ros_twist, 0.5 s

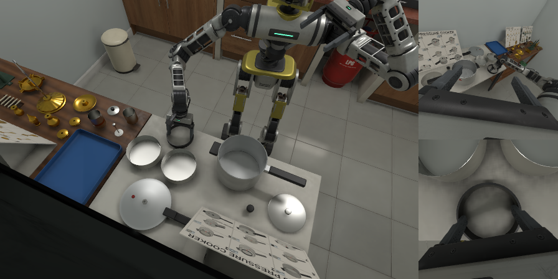R 461 -367 18, 27 0 -96, -1 -100 0, 98. L 286 72 498, 54 -72 -43, -80 -61 3, 110. Base. Camera 989 -122 941, -50 -10 -86, -22 98 2

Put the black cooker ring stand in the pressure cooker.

right_twist: {linear: {x: 0.001, y: 0.001, z: 0.030}, angular: {x: 0.00, y: 0.00, z: 0.00}}
right_gripper: {position: 0.105}
left_twist: {linear: {x: 0.000, y: 0.000, z: 0.000}, angular: {x: 0.00, y: 0.00, z: 0.00}}
left_gripper: {position: 0.110}
cmd_vel: {linear: {x: 0.000, y: 0.000}, angular: {z: 0.000}}
